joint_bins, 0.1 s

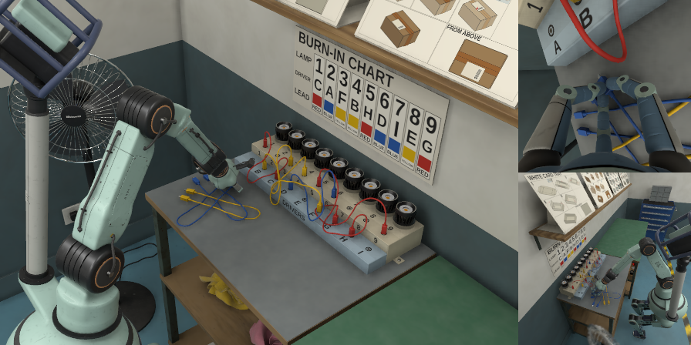R joints -19 17 115 105 6 61, 523 220 20, 53 34 -78, -65 -42 -62, 5, tips 0 -6 143, 13 4 145, -11 3 145. Torso joints 119. Base. Camera -354 -1086 1161, 49 65 -57, 80 -60 0

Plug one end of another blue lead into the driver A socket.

130 126 126 93 134 155 6 128 128 128 128 128 128 128 128 128 128 128 128 128
